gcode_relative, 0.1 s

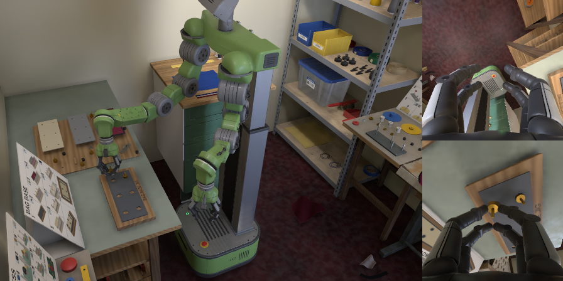R 591 41 898, 6 16 -99, -94 35 0, 14, tips 18 -14 147, 18 16 147, -18 8 144, -18 -8 144. L 326 473 944, 0 0 -100, 85 -52 0, 40, tips 18 28 147, 18 -28 146, -18 -28 146, -18 28 146. Base. Camera 763 1345 2031, -37 -71 -60, -90 43 4

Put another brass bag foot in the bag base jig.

T1 G91 G1 X0.2 Y4.7 Z-2.8 A0.0 B0.0 C0.0 S0.2
T2 G91 G1 X0.0 Y0.0 Z0.0 A0.0 B0.0 C0.0 S39.7
